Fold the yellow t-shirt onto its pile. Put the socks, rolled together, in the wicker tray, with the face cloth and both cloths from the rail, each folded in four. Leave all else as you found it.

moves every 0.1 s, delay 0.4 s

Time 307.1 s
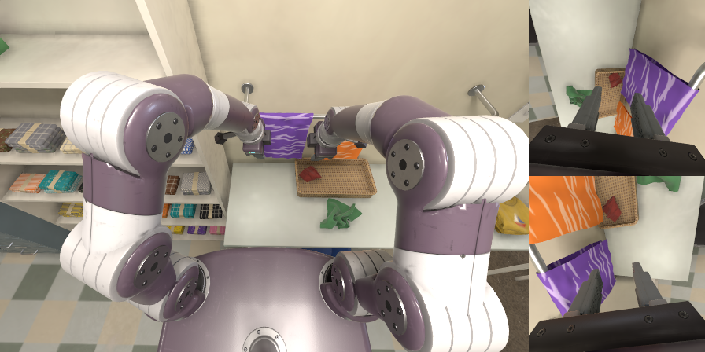C557 R542637362497591541500541409046e547545281 L498636362517591537507461592045e467541290 E500557

hold
hold
R499498498
hold
R499495504499501499500 L500495505500499501500
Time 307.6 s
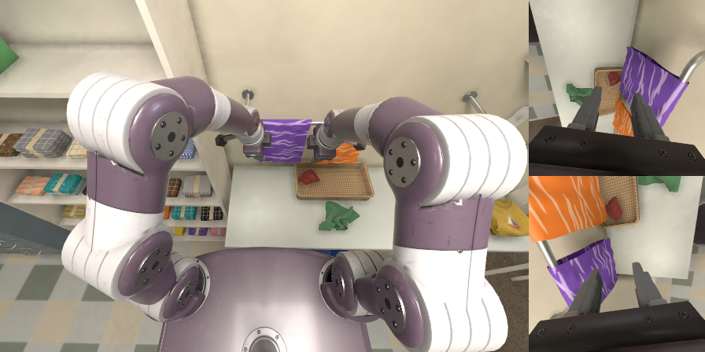C557 R542639362497591541499541409046e547545282 L498638361517591537507462592045e467541291 E500557

R498489514 L501490515500498502500
R497486521498500499500e498497517 L502487521499497502500
R497486522498500499500 L502487523499496502500
R497488522499501499500 L501489522499496503500
R497490520499501499500 L501490520500496503500
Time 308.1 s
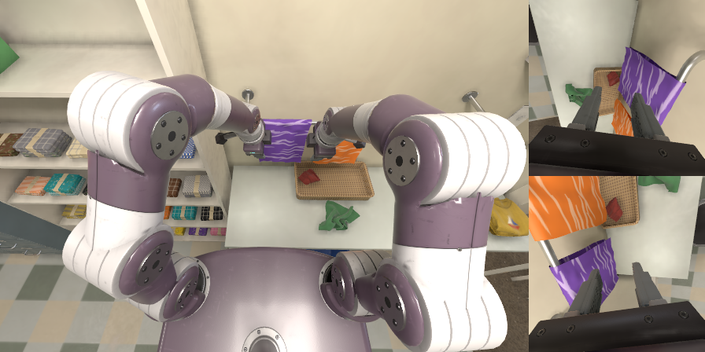C557 R542637363498592540499540408046e547545283 L498637363515592537506462592045e467541292 E500557

R498492518499501499500 L501491518500496503500
R498494517499500499500 L501494517500497503500
R498496518499500499500 L501497518500498502500
R498498518 L502498518499498501500
R498499517499500500500 L501499518499499502500
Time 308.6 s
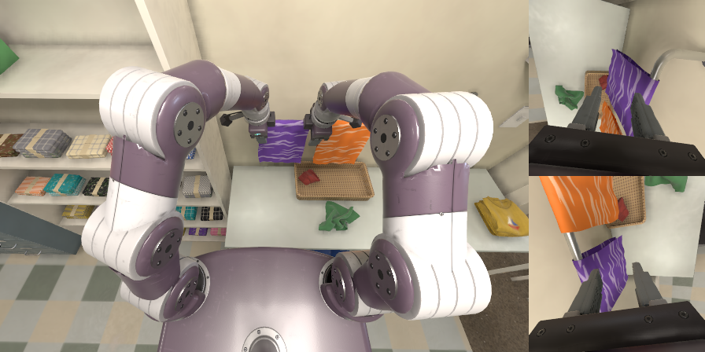C557 R541632375500593537499537407046e546545291 L499632375508593536502464593045e470543297 E500557

R498500516 L501500517
R498500515500500500500 L501501515500500502500
R498501515500500500500 L501502514
R499503514499500500500 L501503514499500501500
R499505514 L501505514499500502500
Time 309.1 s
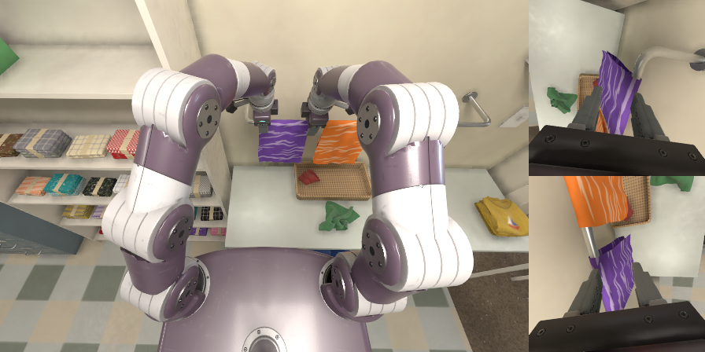C557 R540631385500594534499534406046e545549300 L500631385503594534500466594045e473548305 E500557

R499504511 L500504510
L500502504
hold
hold
hold
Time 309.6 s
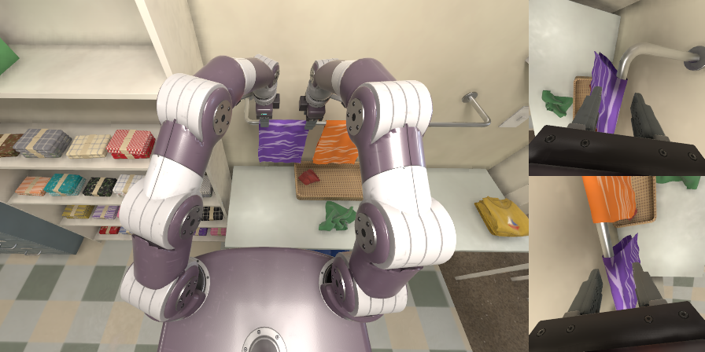C557 R539633393500595532499532405046e544553308 L501633393500595532501468595045e476555313 E500557

hold
R500502502497500500497 L498505501497499500497
R500505504494500500500 L498509503494499500500
R500507505493500500500 L498510504493500500500
R500507505493501500497 L498510504494500500500
